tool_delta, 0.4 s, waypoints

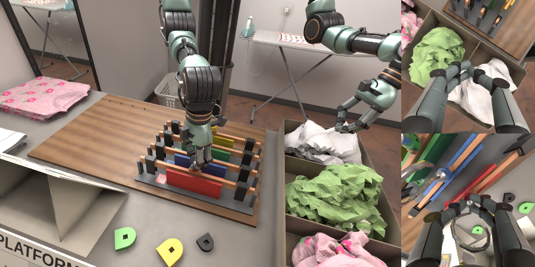R 12 433 394, -1 100 0, 54 0 -84, 4, tips 0 -11 145, 12 11 146, -12 10 146. L 430 350 474, -41 91 -10, -23 1 97, 0, tips 0 6 144, 12 -3 146, -12 -3 146. Base. Camera 1397, 4 64 76, 100 -6 0

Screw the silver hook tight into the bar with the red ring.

R502502500500500606496t500517492i500489495m500487494 L500500500t500500500i500501500m500501500 B500500500
